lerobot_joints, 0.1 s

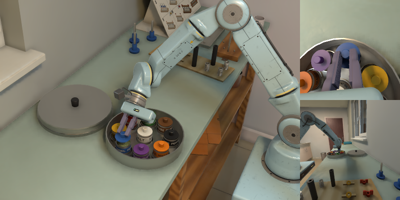R joints 9 39 30 107 46 46 45, 548 256 84, 1 80 -61, 100 -1 0, 15. Torso joints 431. Camera 77 1107 920, 33 -73 -59, -89 -44 5
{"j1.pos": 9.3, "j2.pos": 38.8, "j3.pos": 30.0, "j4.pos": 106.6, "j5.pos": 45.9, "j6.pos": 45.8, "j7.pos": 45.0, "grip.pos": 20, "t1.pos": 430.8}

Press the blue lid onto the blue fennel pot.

{"j1.pos": 9.3, "j2.pos": 38.8, "j3.pos": 30.0, "j4.pos": 106.6, "j5.pos": 46.0, "j6.pos": 45.7, "j7.pos": 45.0, "grip.pos": 0, "t1.pos": 430.8}
